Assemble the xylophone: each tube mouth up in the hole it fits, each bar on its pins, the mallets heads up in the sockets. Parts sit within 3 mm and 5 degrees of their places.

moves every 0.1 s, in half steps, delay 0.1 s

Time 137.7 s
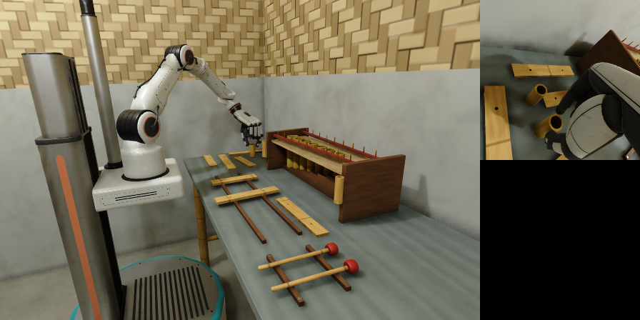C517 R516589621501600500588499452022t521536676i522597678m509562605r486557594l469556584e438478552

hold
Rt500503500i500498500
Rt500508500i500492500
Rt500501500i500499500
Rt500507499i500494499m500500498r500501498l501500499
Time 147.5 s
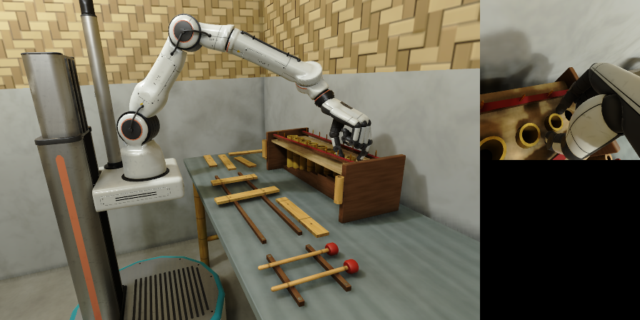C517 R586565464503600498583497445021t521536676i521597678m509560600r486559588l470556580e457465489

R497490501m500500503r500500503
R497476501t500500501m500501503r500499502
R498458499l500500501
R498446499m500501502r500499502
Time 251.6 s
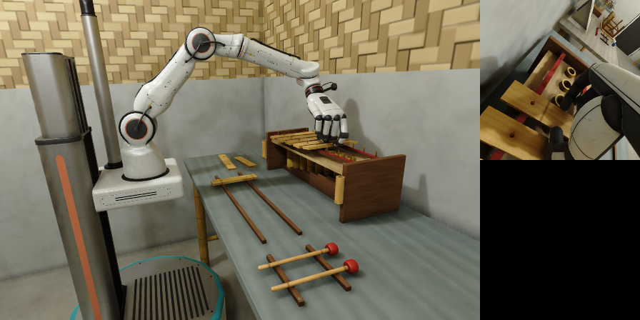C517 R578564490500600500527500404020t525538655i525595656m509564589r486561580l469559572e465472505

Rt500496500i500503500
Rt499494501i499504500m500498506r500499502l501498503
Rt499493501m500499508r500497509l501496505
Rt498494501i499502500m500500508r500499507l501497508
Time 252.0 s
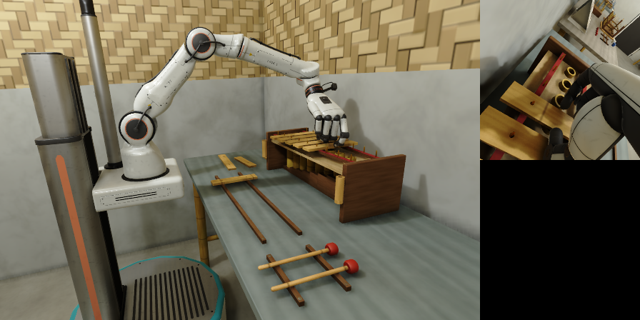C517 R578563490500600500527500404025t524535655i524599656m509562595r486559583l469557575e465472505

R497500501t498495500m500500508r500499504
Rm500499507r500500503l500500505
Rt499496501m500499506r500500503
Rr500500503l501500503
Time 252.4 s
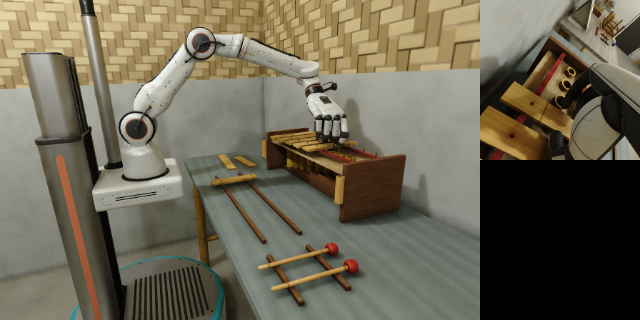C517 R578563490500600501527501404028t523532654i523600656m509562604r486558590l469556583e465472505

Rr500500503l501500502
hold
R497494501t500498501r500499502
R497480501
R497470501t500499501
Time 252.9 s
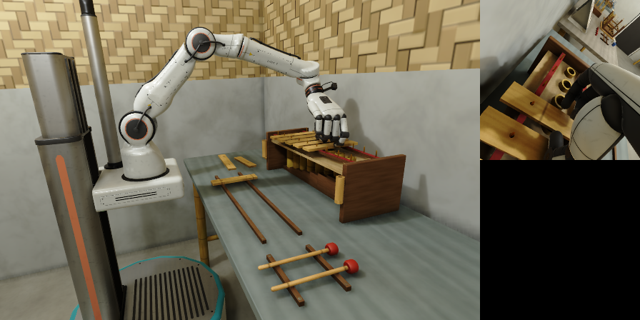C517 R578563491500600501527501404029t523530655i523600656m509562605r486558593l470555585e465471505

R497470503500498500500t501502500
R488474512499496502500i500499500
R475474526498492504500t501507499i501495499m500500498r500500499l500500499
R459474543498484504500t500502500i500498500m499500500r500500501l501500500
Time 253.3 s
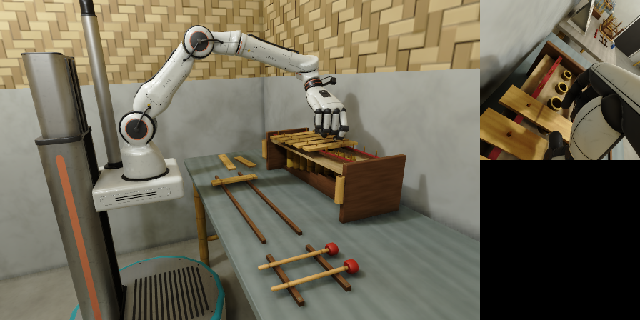C517 R576557493499600500529500404028t523532655i524600656m509562605r486557593l470555585e462469505

R445478559498478505500t500505499i500495499r499500500l500500499
R433484573498474505500t499500500i500501501m500500501r500500501l500500501
R428492580498472505500t500499500
R425496581499470506500t500499500
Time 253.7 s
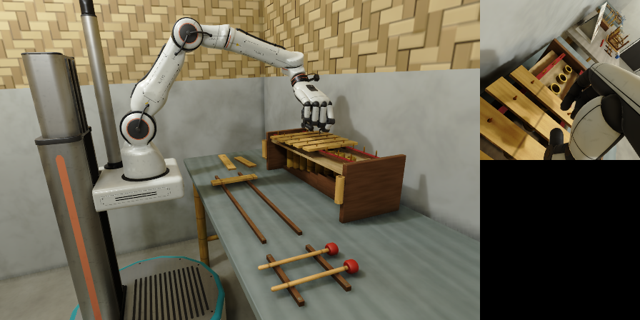C517 R564553506496600498545499411022t523536654i524597656m509562605r486557594l470555585e449461508

R424496582499468506500
R424498582500468504500
R423500584500468504500
R424502582500468504500
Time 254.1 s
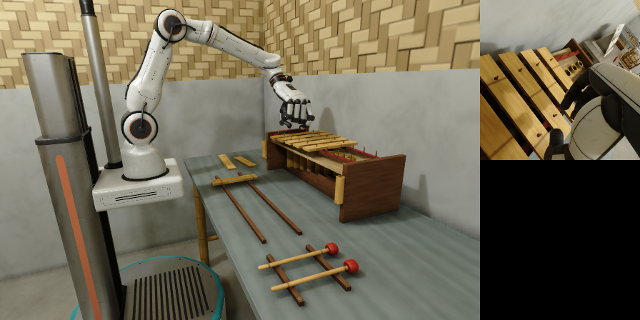C517 R548553524495600495565500424023t523535654i524598657m509562605r486557594l470555585e435455509

R424502582503466503500
R425504581503466503500
R423504580504468502500
R425506581504468502500
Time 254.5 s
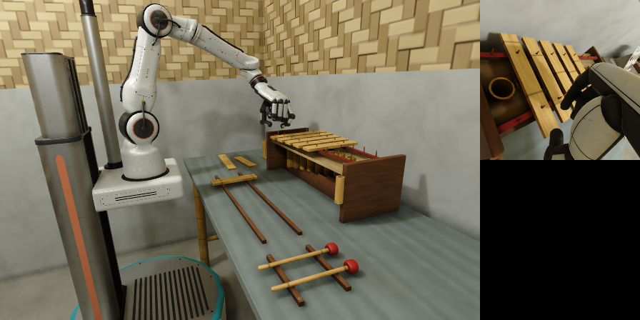C517 R532554542495600493582500443023t523535654i524598657m509562605r486557594l470555585e424451507

R425508581504466502500
R425512581504464502500
R426514579504464500500
R427518577504464500500
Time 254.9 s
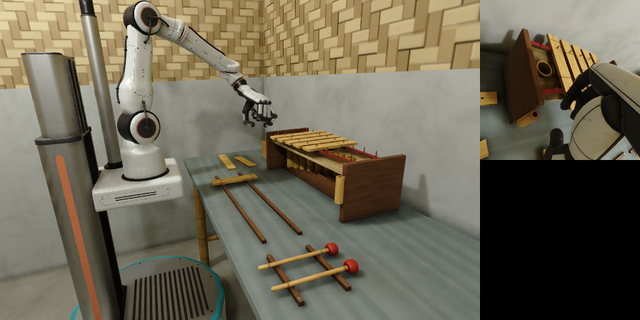C517 R516556560497600492594500466023t523535654i524598657m509562605r486557594l470555585e417450505

R426524579504464500500
R428532578504466500500
R428538578505468498500
R433546573505470498500
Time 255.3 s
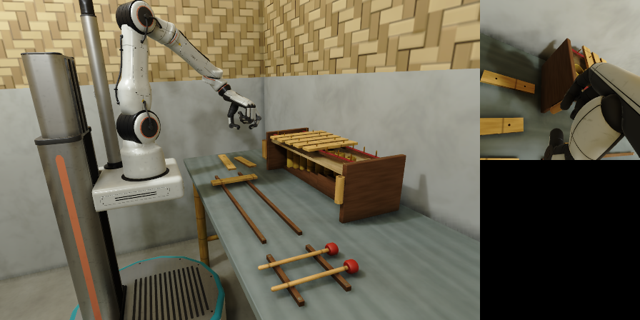C517 R500562577501600493600498491023t523535654i524598657m509562605r486557594l470555585e414450505

R434556569504470500500
R441568564504472500500
R448576558506476501500
R458586545505480502500
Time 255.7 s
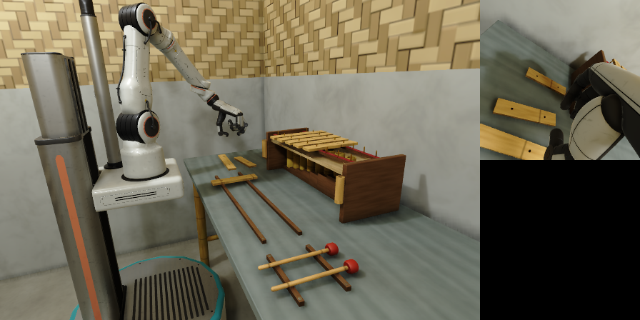C517 R487575592505600495599496513023t523535654i524598657m509562605r486557594l470555585e415451513

R468596534505484504500
R477596523507490505500
R486584516507496505500
R491568509507498505500
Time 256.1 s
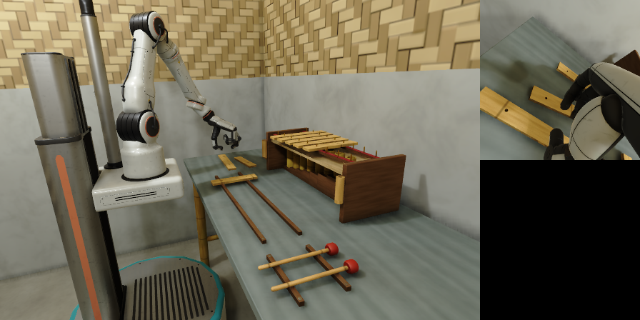C517 R480595599503600497597498523023t523535654i524598657m509562605r486557594l470555585e420456526

R498548505505500504500
R499526502
R500510500502500501500
hold
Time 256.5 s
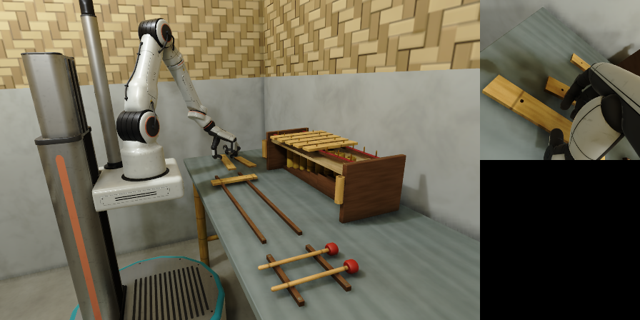C517 R479604601500600499597500523023t523535654i524598657m509562605r486557594l470555585e422458531

hold
hold
R501498498
R503498497
hold
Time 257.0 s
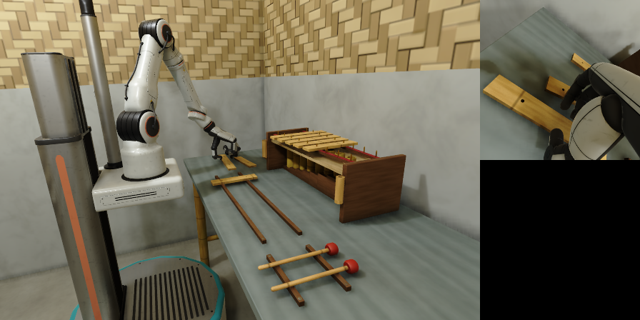C517 R480604601500600500597500523023t523535654i524598657m509562605r486557594l470555585e423458531

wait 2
R498500499
R498504499
R499508497
R499510497
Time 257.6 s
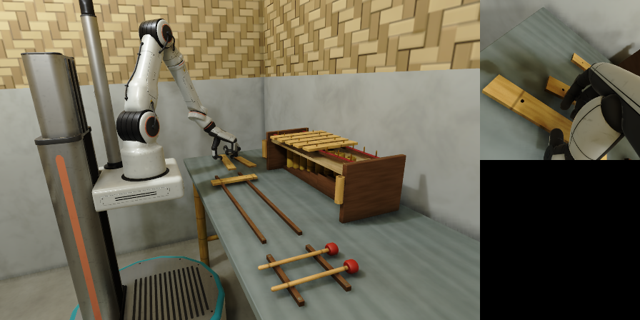C517 R480605601500600499597500523023t523535654i524598657m509562605r486557594l470555585e423459532

R499508497
R496508498
R496508498
R496508498
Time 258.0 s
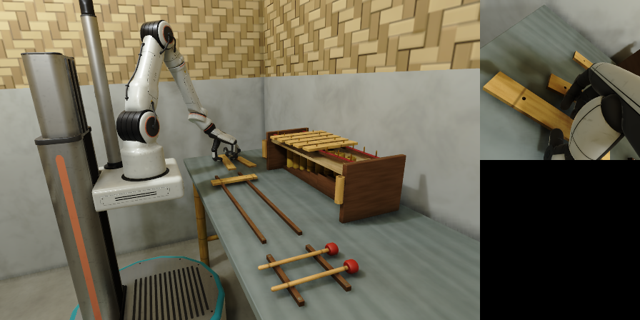C517 R479607601500600499597500523023t523535654i524598657m509562605r486557594l470555585e423459533

R497506497
R493506495
hold
R496500498
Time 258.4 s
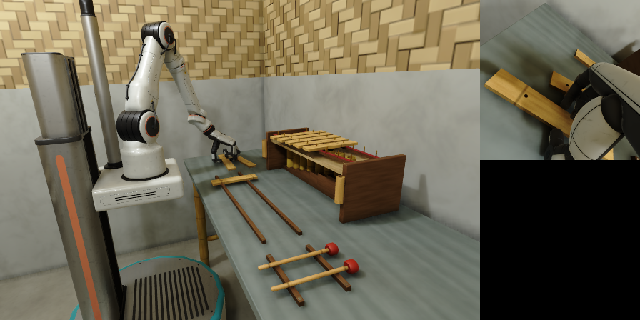C517 R478609600500600500597500523023t523535654i524598657m509562605r486557594l470555585e423460534

hold
Rt501506500i500495500
hold
R499500497i500499500
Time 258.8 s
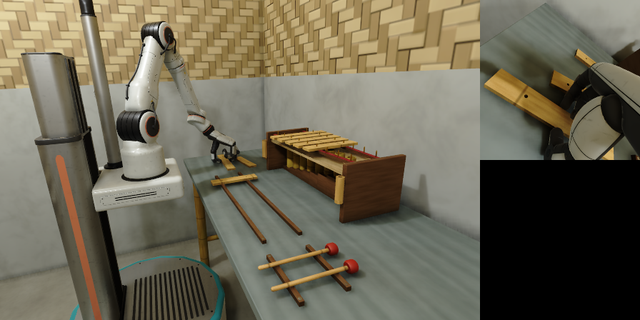C517 R478609601500600500597500523019t524538655i524596657m509562605r486557594l470555585e423460534

Rt500503499i501496498r500500499l501500499
Rt501511496i502488495m500500496r500500496l501500496
Rt502518493i504480491
Rt502520492i504479491m500500495r500500496l501501496
Rt502521492i504479491m500500495r500500496l501501496
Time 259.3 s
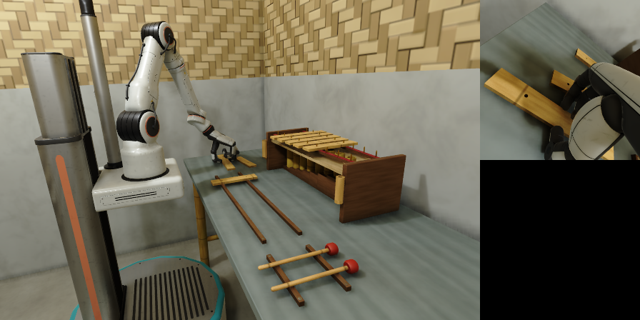C517 R478609600500600500597500523017t524540654i525595656m509562601r486557590l470556581e423460534

Ri503479491r500500496
Rm500500496r500501496l500501497
Rm500500496r499501496l500501497
R501492498
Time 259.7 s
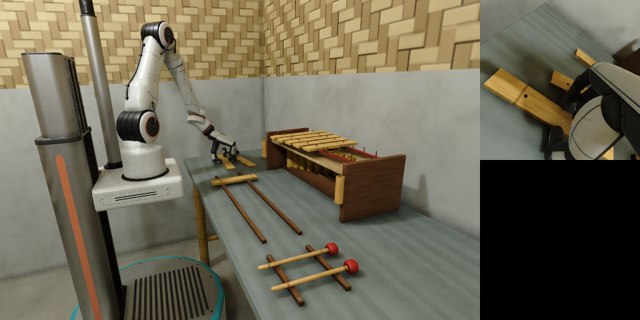C517 R478609600500600500597500523017t524540655i525595656m509562596r486557585l470557577e423460534

R501478498t502521491m500500496r499501496l500501497
R501456498
R501434498m500501497l500501498
R507416494m500502498r500502498l500501498
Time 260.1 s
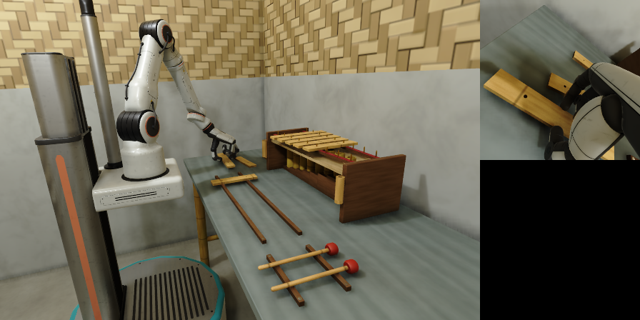C517 R478603600500600500597500523017t524540655i524594656m509562591r486558581l469558574e421456528

R520404489
R532400481
R544404476
R547424473
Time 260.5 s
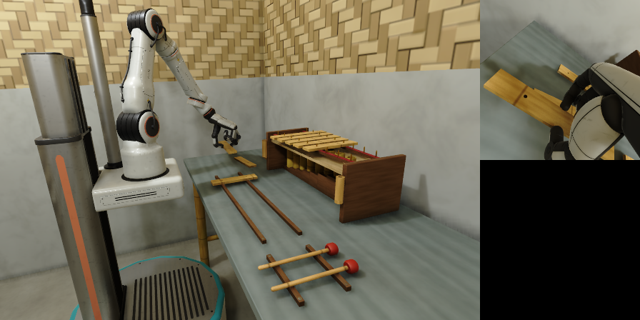C517 R483583597500600500597500523018t524540655i524594656m509564589r486560580l469559572e416451513

R545440476
R539458480500508500500
R535468480500524500500
R536470479498540499500
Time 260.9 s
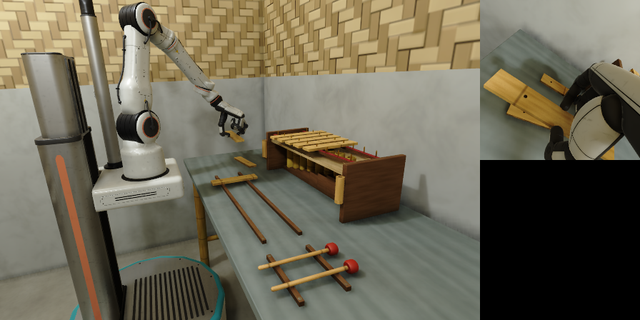C517 R492571593500600500598500519018t524540655i524594656m509564589r486560580l469559572e415450508

R544468474498550499500
R558466469499554497500
R566466464499556497500
R577466460498558499500
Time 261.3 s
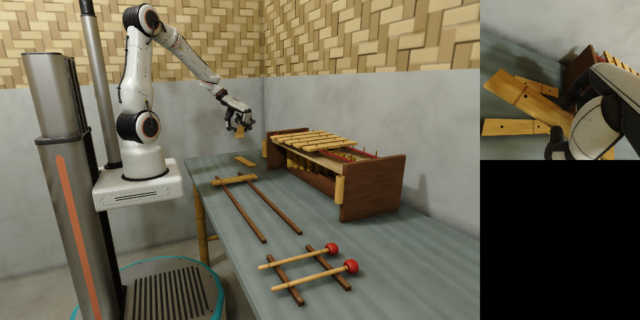C517 R503564587500600501598500482018t524540655i524594656m509564589r486560580l469559572e419452513

R586468455498556499500
R592470451498556499500
R593472449498556499500
R586476453498556499500
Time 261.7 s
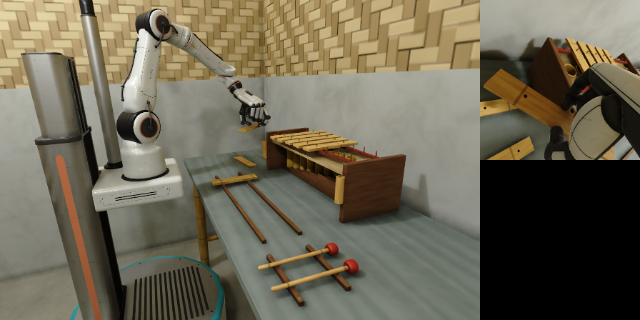C517 R521558577499600501582501443018t524540655i524594656m509564589r486560580l469559572e430456520

R578480458497556497500
R569484463497554497500
R561488466496556498500
R548490471498550499500
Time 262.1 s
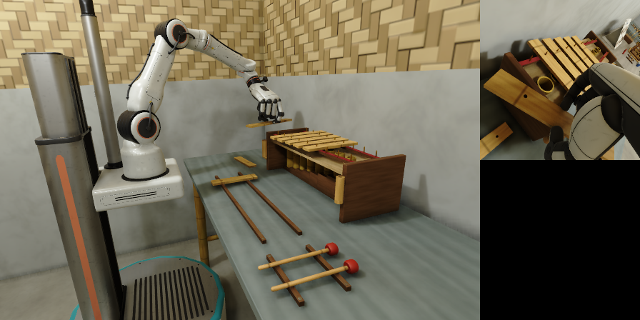C517 R538554569499600501553501415018t524540655i524594656m509564589r486560580l469559572e444464528

R536494479498540499500
R533494480498528499500
R541496477
R550498472
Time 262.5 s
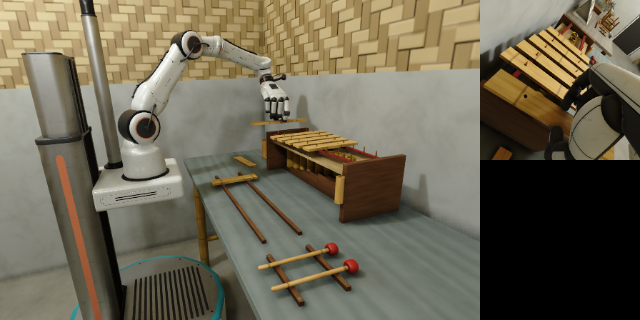C517 R546552564499600500528500404018t524540655i524594656m509564589r486560580l469559572e453471531

R556504468501500498500
R548512471
R530518481
R513514490t501522490i503480492r500502499
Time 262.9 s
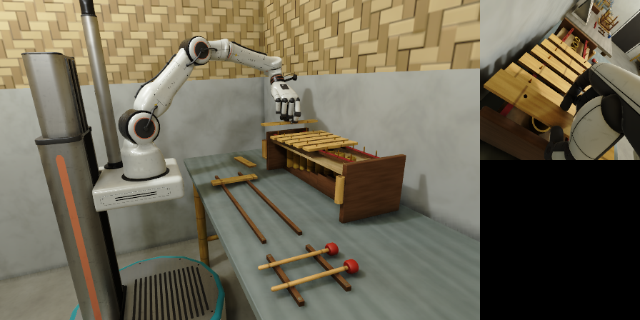C517 R557554558499600500528501404018t524540655i524594656m509564589r486560580l469559572e459476531

R503504497
R499498497
hold
hold
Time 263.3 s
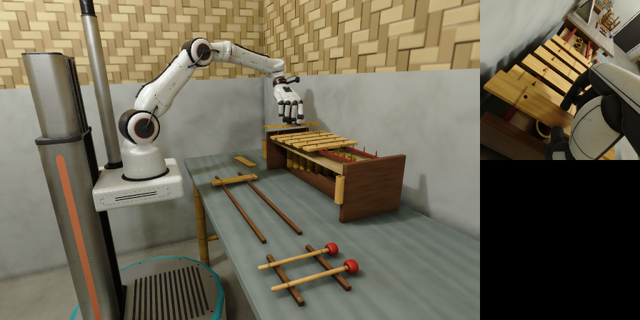C517 R558556558499600500528500404018t523540655i524595657m509564589r486562579l469559572e459476531

hold
hold
hold
R497498497
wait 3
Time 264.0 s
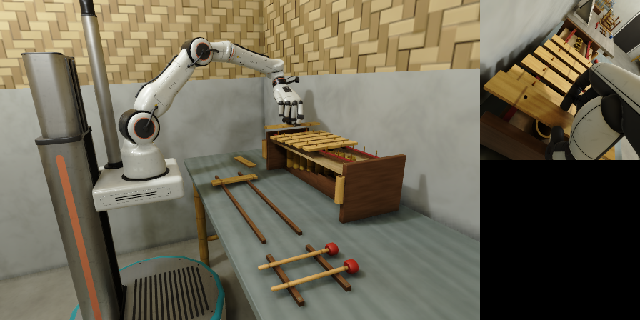C517 R558556558500600500528500404018t523540655i524595657m509564589r486562579l469559572e459475531

R501500498501502498500
R503504499502502495500
R501510498
R499514497
R499516497
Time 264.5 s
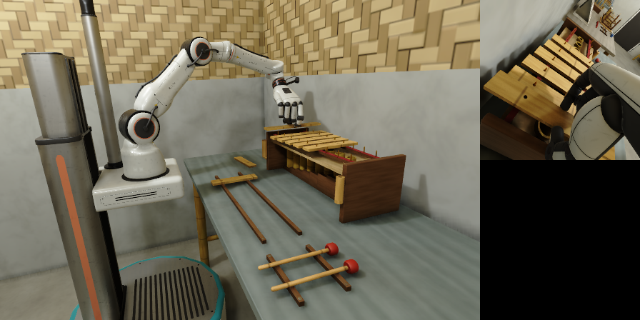C517 R558558558502600501527500404018t523540655i524595657m509564589r486562579l469559572e459475531

R499514497
R499514497
R498514499
R498508499
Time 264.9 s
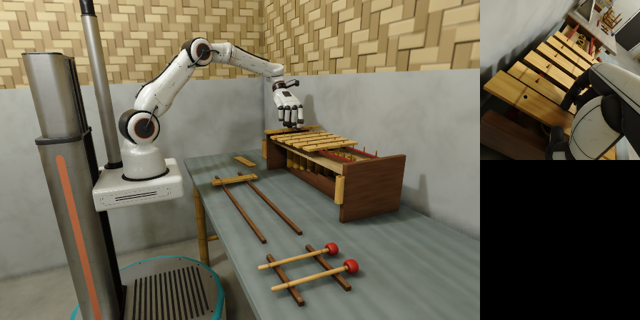C517 R558562558502600501527500404018t523540655i524595657m509564589r486562579l469559572e459476531

hold
hold
R499498497t502517493i503484494
Rt501506498i501494499
Rt500499500i500501500
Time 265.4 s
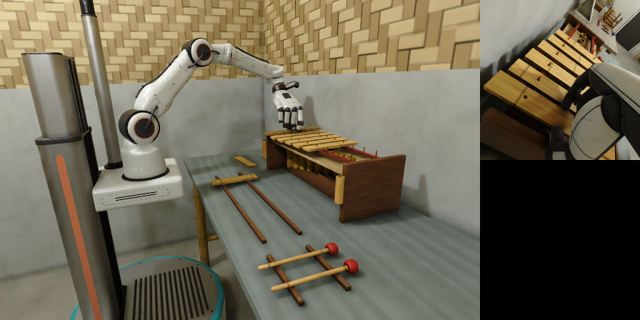C517 R558563558502600501527500404018t524540655i524595657m509564589r486562579l469559572e459476531

Rt500498500
Rt499498500i499502500
Rt499497500i499503500m500499502r500499501l500499501
Rt500495500i500505500m500499507r500498506l501498505
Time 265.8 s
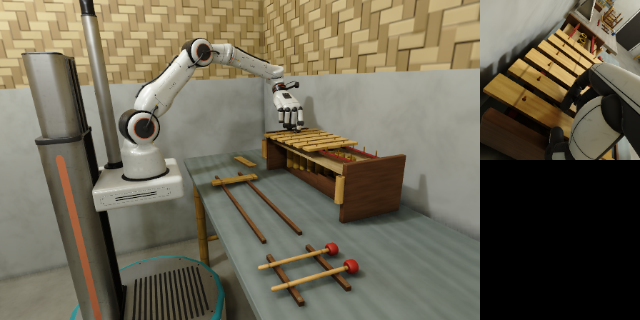C517 R558563558502600501527500404021t523538655i524596657m509564590r486561579l469559572e459476531

Rt500495501m500499508r500498505l502496506
Rt501495500m500500509r500498509l501498507
Rt500496500m500500508r499499506l500499504
Rm500499506r499500505
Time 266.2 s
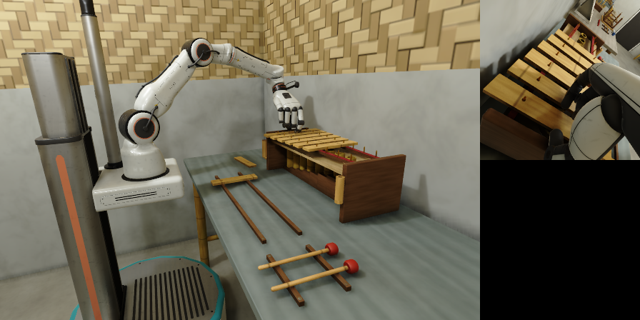C517 R558563558502600501527501404027t523534655i524601657m509563600r486558588l470556579e459476531

Rm500499504r500500503l501500502
Rt500498500r500500503l501500502
Rl501500502
Rr500499502l500500503
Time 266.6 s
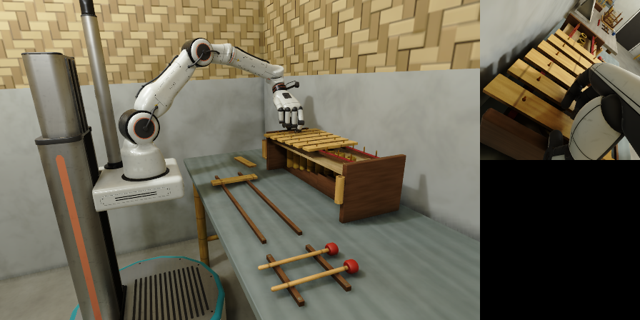C517 R558563558502600501527501404028t523532654i524601657m509562605r486558592l470556583e459476531

hold
R499498497
R499496497
R499484497t500499501l501500500
R497468497t500500501
R490458493t500501500
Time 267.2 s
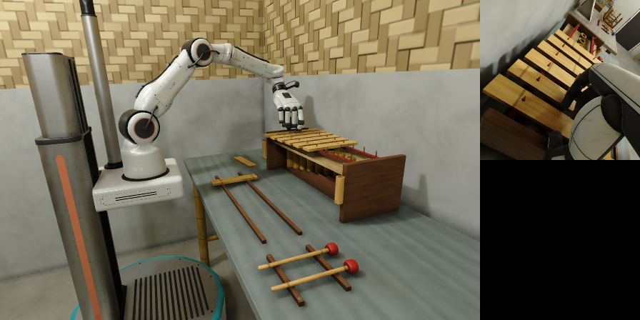C517 R558561558502600501527501404029t523531655i524601657m509562605r486557594l470556585e459475531

R479456488t499500500
R455468478
R432478466i499501500
R415490456
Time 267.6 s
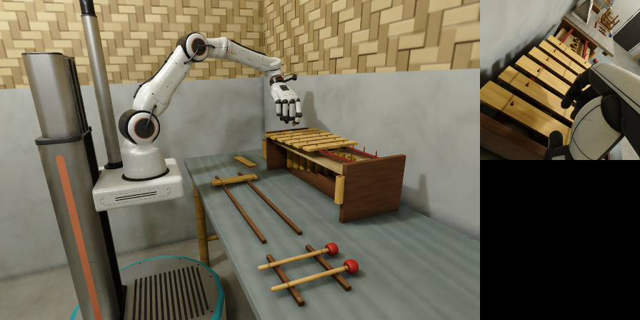C517 R551553555502600501527501404028t523532655i524601657m509562605r486557594l470556584e450467526

R405498452499500502500t501500500
R398508448498500504500
R402510450
R400514449
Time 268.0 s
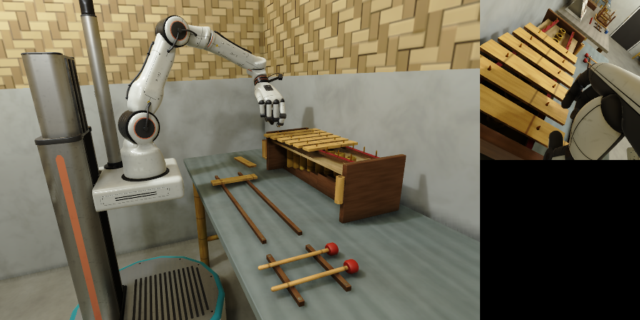C517 R531554545502600502528501404029t523531655i523602657m509562605r486557594l470556584e434456515

R402518450498500504500
R402528450498500505500
R405536453
R416548458
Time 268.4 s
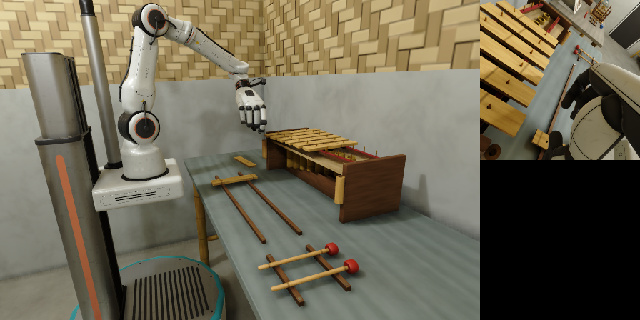C517 R510559535501600501528501404029t523531655i523602657m509562605r486557594l470556584e420450505

R421562461497500503500
R434578466
R443588470
R460594478
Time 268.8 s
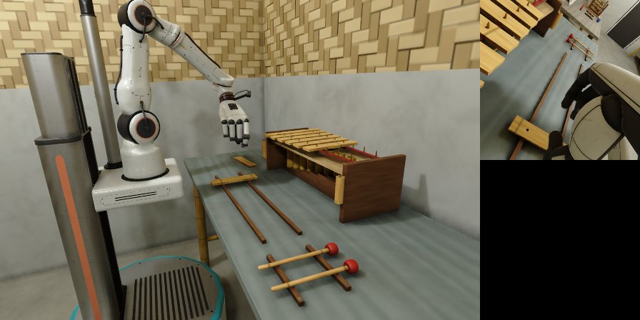C517 R494574527501600500528500404029t523531655i523602657m509562605r486557594l470556584e416450503

R468598484
R481588489
R490572493
R495552496
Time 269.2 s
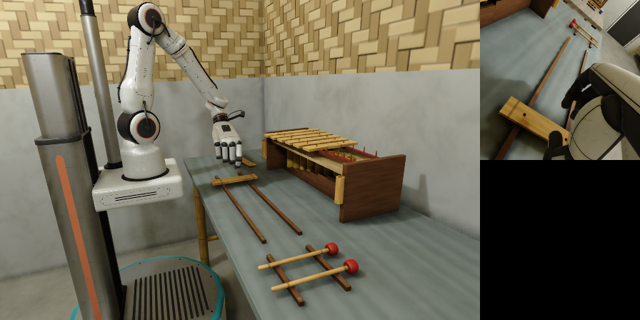C517 R488594524500600499528499404029t523531655i523602657m509562605r486557594l470556584e425452511

R499534497
R501516498
hold
hold
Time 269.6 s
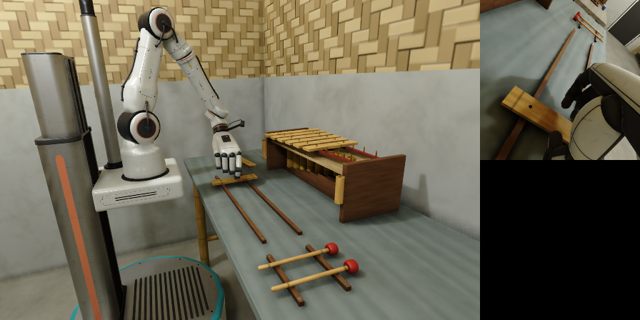C517 R488601524500600500528500404029t523531655i523602657m509562605r486557594l470556584e428454514

R498498499
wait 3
R500500500
hold
hold
